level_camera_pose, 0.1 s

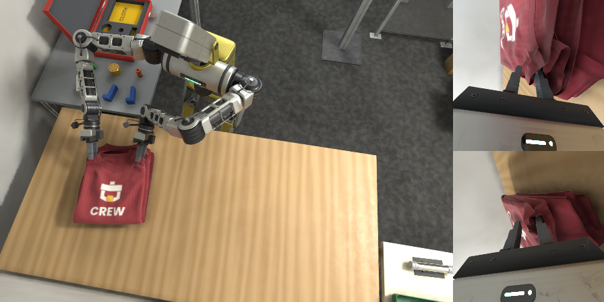R -576 1225 456, -2 50 -86, 2 86 50, 30. L -371 1228 448, -24 50 -83, 14 87 48, 29. Base. Camera 2104, 1 93 37, 100 -1 0
R356806364498550414502586550030 L407807362476550417514587548029 B500500500

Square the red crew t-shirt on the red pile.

R356806364498550414502586550021 L407807362476550417514587548021
